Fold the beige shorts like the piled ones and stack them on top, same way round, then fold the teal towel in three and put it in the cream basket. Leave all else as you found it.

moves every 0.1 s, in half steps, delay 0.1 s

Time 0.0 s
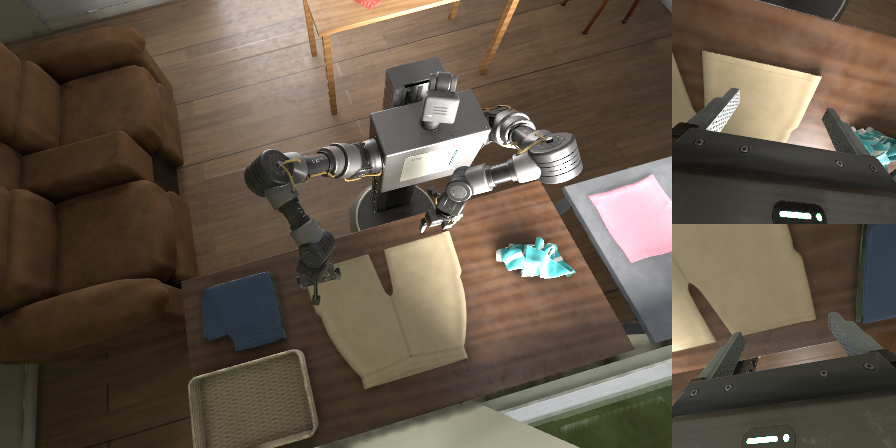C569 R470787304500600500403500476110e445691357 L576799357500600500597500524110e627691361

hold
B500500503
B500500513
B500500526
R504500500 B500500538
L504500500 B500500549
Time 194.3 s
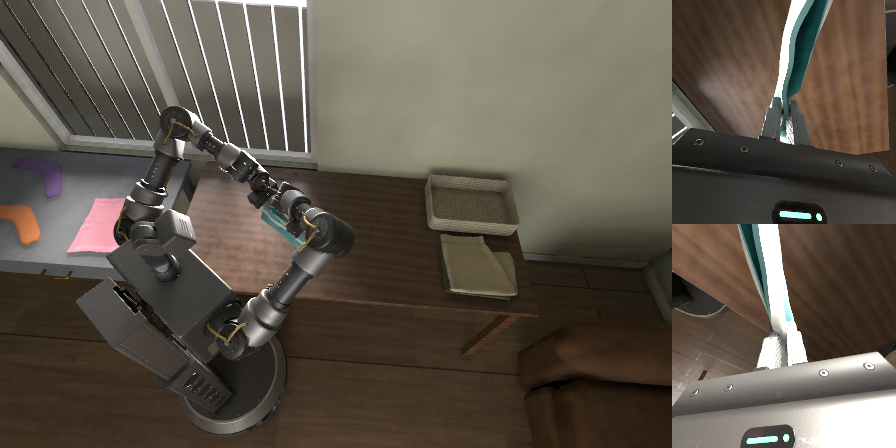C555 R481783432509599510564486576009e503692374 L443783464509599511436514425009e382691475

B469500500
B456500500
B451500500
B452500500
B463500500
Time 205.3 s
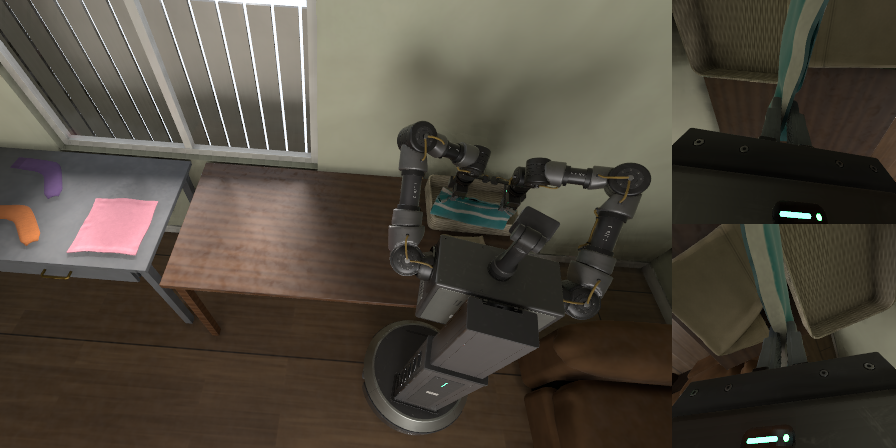C555 R677783471503599513524486596009e723692428 L630783483503599514476514404009e570692467

hold
hold
B500500500
hold
hold
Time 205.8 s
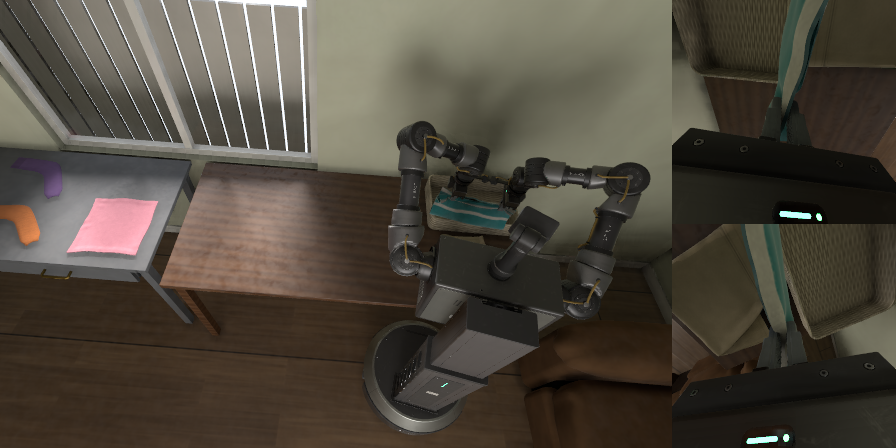C555 R677783471503599513524486596009e723692429 L629783483503599514476514404009e570692467

R502498506 L502500504
R505498512500498500500 L505498510500498500500
R511498521502496500500 L509498517502496500500
R513498525 L511498523
R514498531504496498500 L513498527502496498500
R516498537504496498500 L514498531504496498500
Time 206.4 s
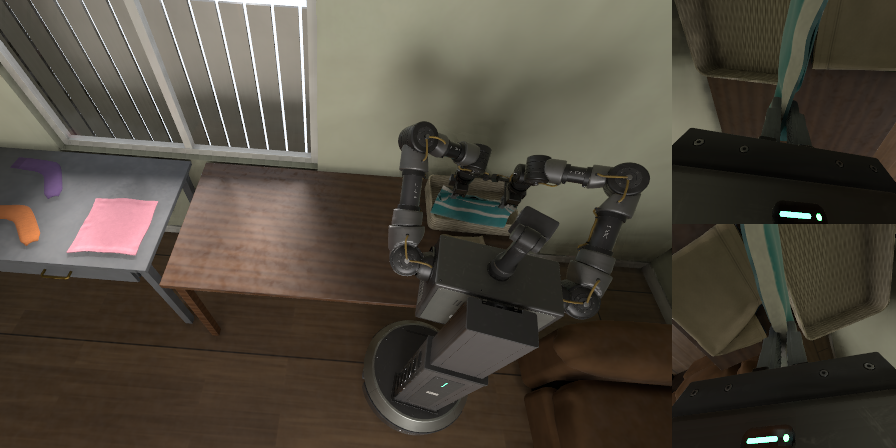C555 R678783475503599514523486596009e723693429 L631783486503599515477515404009e572692467

R518498543504496498500 L516498535504494498500
R522498547504494498500 L520498539504494498500
R525498553504494498500 L524498545504494498500
R527498558506494498500 L523498549504494498500
R527498561506494498500e487506509 L525498551506494498500
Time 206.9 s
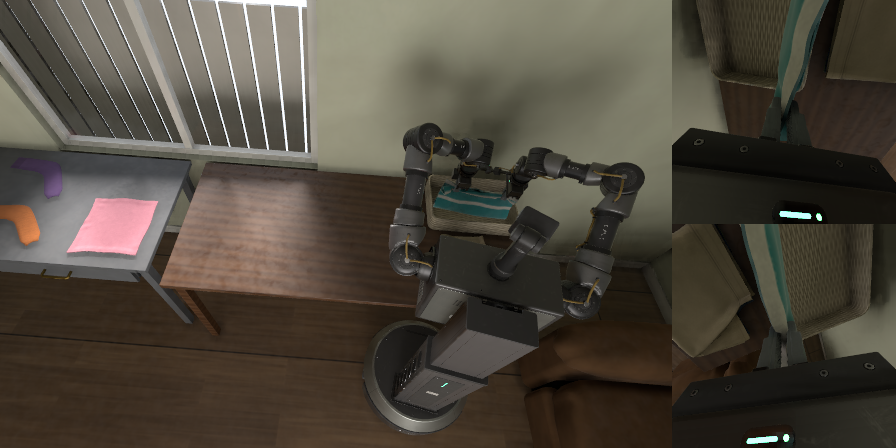C555 R684782488503598517518482597009e722696432 L637782497503598518481518403009e578695468

R527498561506494498500 L525498553506492498500
R527500561506494498500 L527502552506494498500
R529504562506494498500 L527504554506494498500
R533510564506494498500 L531508554506494500500
R533514566506494500500 L531514556506494500500
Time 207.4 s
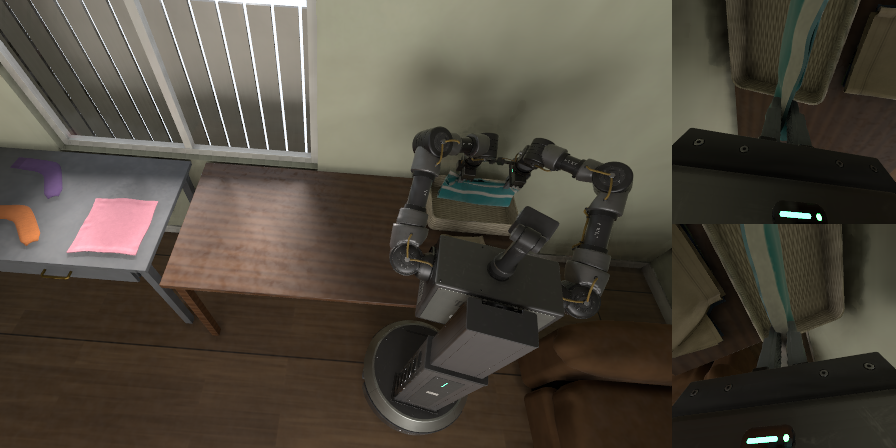C555 R691783502503598521514479597009e719699435 L643783509503598521486522403009e586698469

R533518566506494498500 L531518556506496498500
R529520562506496498500 L527522554506496498500
R523524557506496498500e487546527 L523524551506494498500
R519526555506496498500e487552527 L519526549506494498500
R513532551506496498500e483554527 L514532547506496500500e532548508
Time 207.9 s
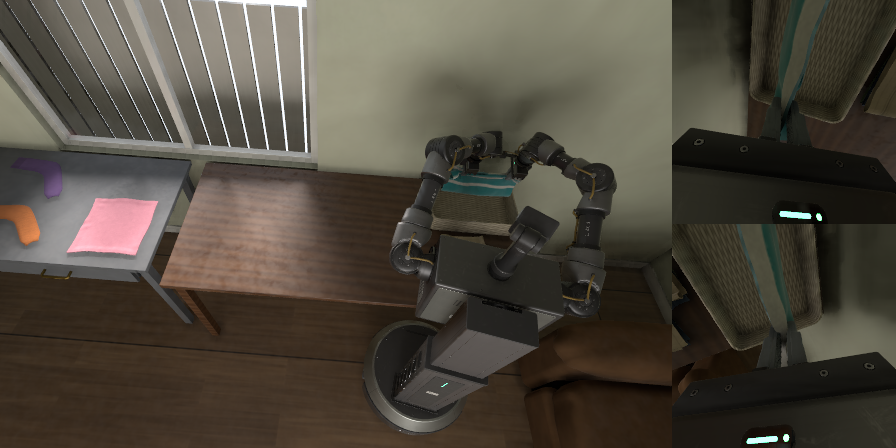C555 R699787519503597525510475596009e715709442 L650788523503597525490526404009e599707470

R507538548506496498500 L508538546506498500500e527554511
R504548546506498500500 L504548544e521562513
R502554542506500500500e477564525 L502554540506500498500e519562515
R503562528 L502562530e511558513
R503566516504500498500 L501564518e507556512
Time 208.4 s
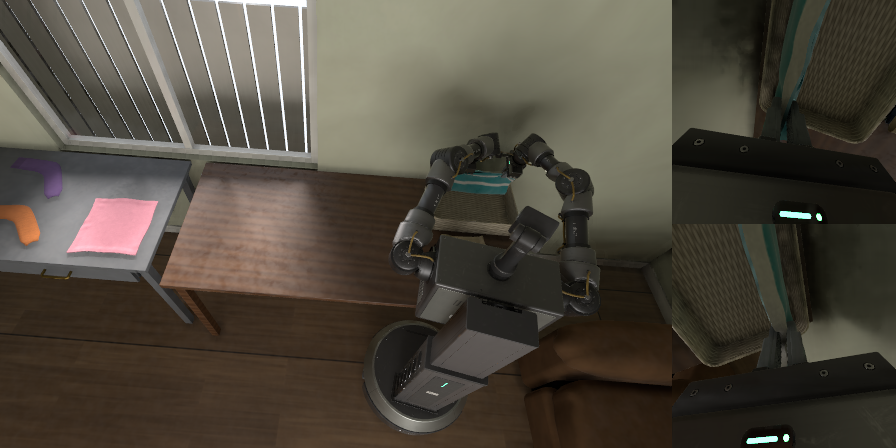C555 R701799531502596529508471595009e708723449 L652799535503596529492529405009e606722472

R500564506 L502566506e503552512
R500562498500500500500 L500564496500498500500
R499558480494500500500 L499558480496498500500
R496552466490498499500 L496550464492500502500
R495544452490498501500 L495544452488500501500
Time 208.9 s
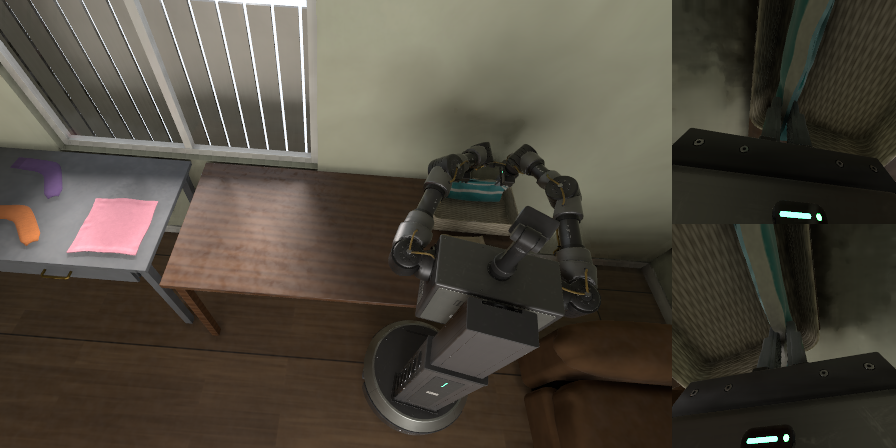C555 R701817531503596527508473596009e709736451 L653817535502596528492528404009e606735475

R495542446490500501500 L495544446488500499500
R497544444488500501500 L497544446488500499500
R497548448486500501500 L497546448488500501500
R497548452486500501500 L494548454486498501500
R496548456486500501500 L494550456486498501500
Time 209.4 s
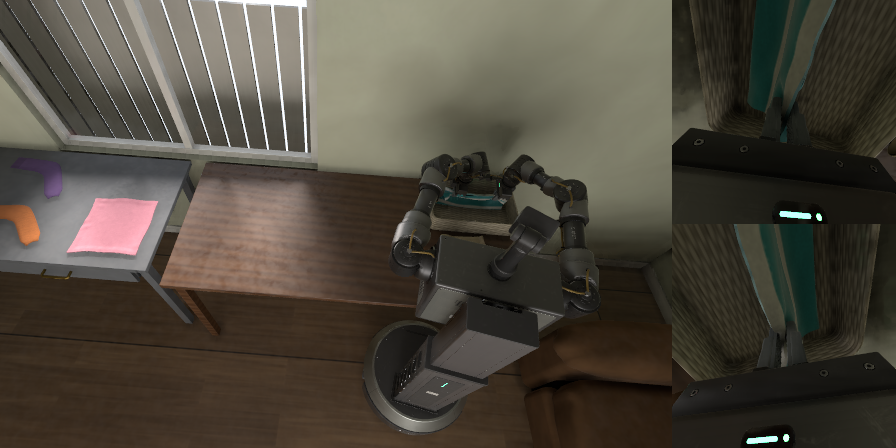C555 R700827519502598519508481598009e716738450 L652827523502598519492519402009e602738477

R496544462486500501500 L496544460486500501500
R498542466488500501500 L498540466486500501500
R497536472488500501500 L497536474488500501500
R497532476488500501500 L497534476488500501500
R499526482488500499500 L499528480488500499500
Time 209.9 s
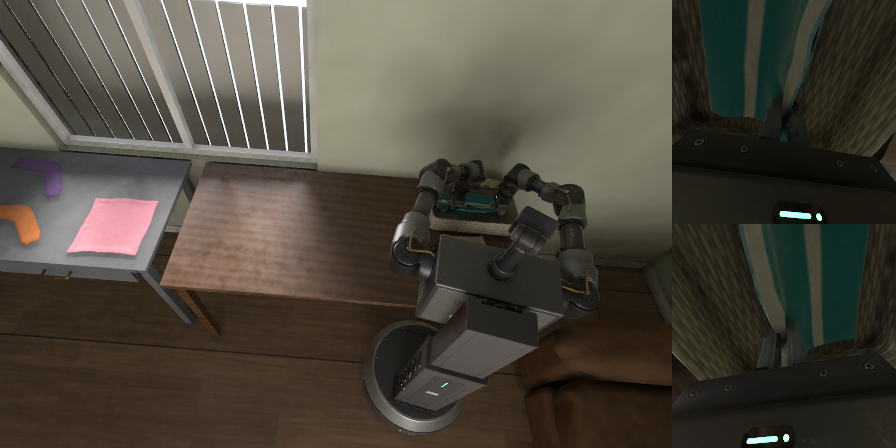C555 R699839509500600508508492599009e717744450 L651839513500600508492508401009e602745478

R499524484490500499500 L499524484490500499500
R499518488492500500500 L499516490494500500500
R498512492 L498512492496500502500
R500506496 L498508496496500502500
R500502498498500500500
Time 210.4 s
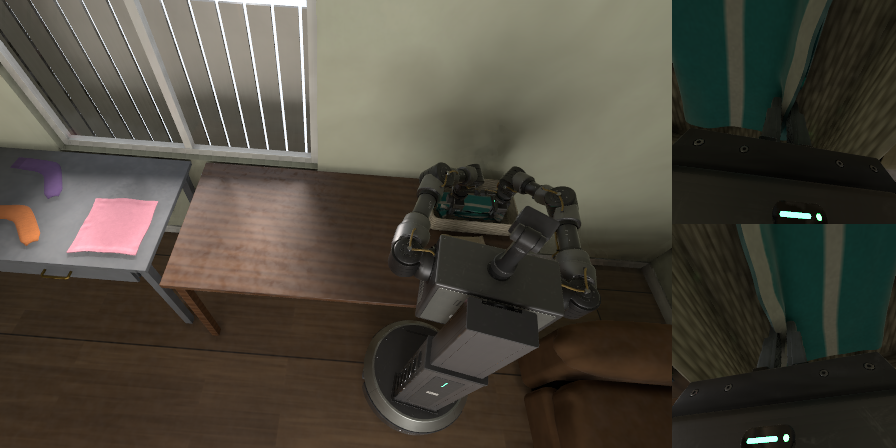C555 R699844506501600501508499600009e713748451 L650844510500600501492501400009e604749478

hold
hold
hold
hold
hold
R500500500500500502510 L500500500500500500510
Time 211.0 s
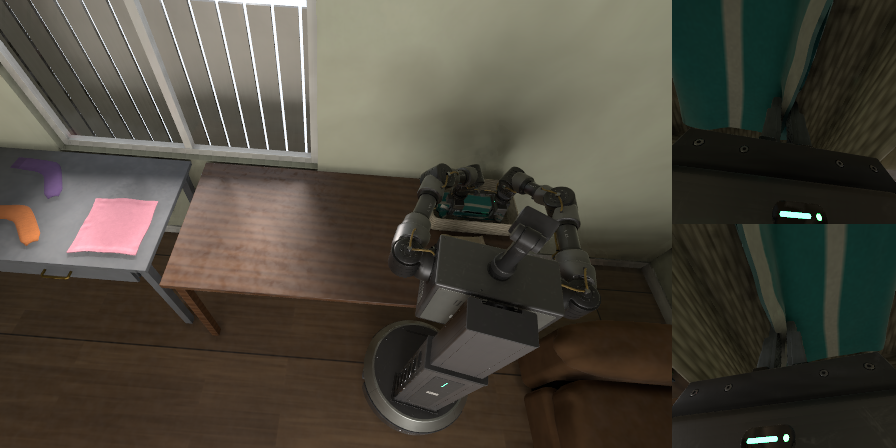C555 R699845506501600500509500600009e713749451 L650845510500600500492500400009e604750477

R500500498 L500500498
R500500496500500500521 L500500496500500500521
R498500492 L498500492
R498500492 L498500492
R498500494 L498500494
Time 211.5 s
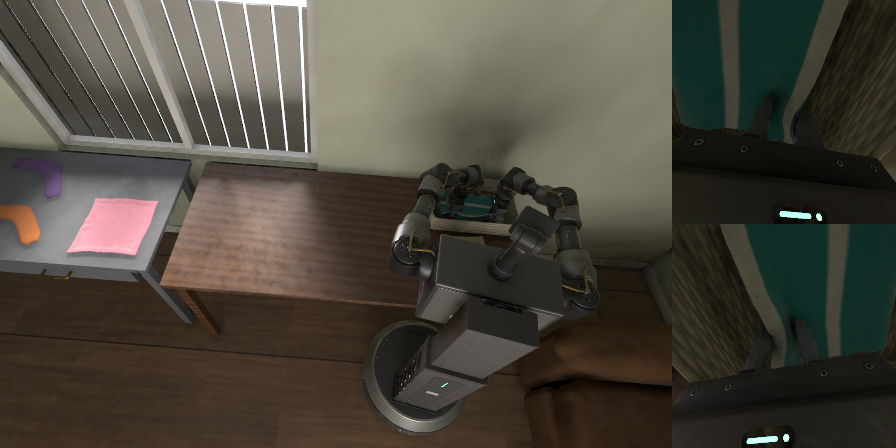C555 R699845505500600500509500600030e715748450 L650845509500600500492500400030e603749478

R500500496 L500500494
R500500496
R500500494 L500500494
R498498492 L498498492
R499498488 L497498488500502500500
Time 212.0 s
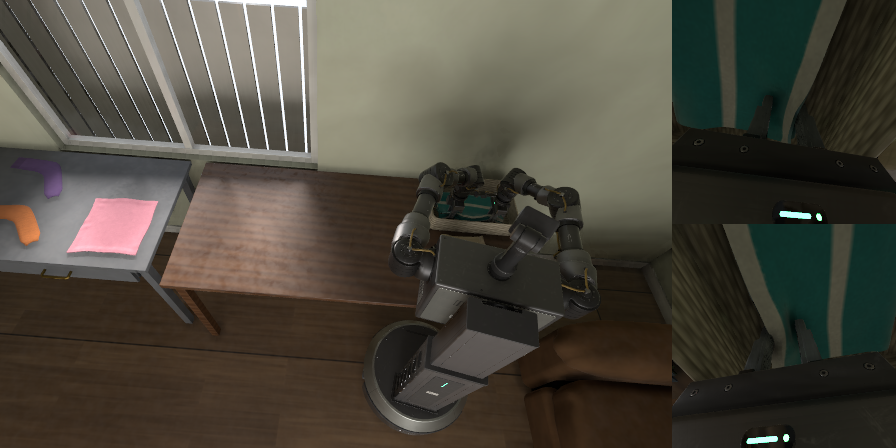C555 R699845503500600500509500600030e716748450 L650845507500600500492500400030e602749478

R499498486 L497498486
R499498482e516484497 L499498484
R497496480500500502500e518484493 L499496480
R497494478 L497496476
R497494480 L497494480
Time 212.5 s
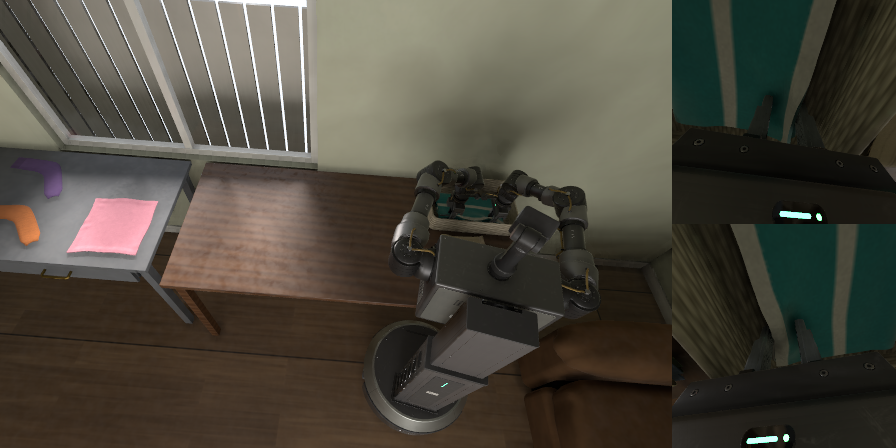C555 R698844500500600500509500600030e720745449 L650844504500600500491500400030e600748479

R501490488 L499488488
R500478494 L498478496
R500466500 L500466500
R500454500 L500454502
R500448502500500500505 L500448502500500500505
